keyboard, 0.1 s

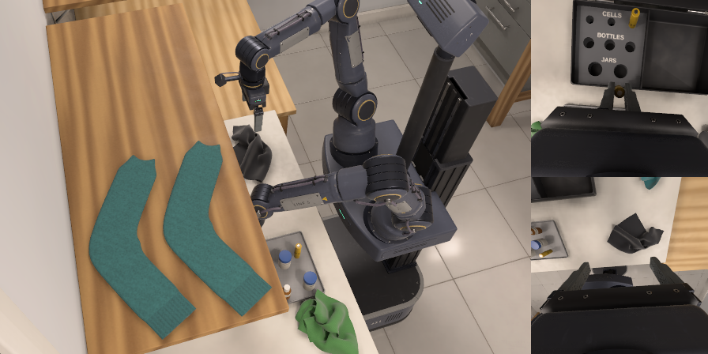R -2 1180 1049, 0 100 0, -30 0 95, 110. L -55 1349 699, -38 92 -12, -30 0 95, 17. Base. Camera 1466, 3 82 57, 100 -3 0

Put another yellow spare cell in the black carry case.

L> a17 s9 x17
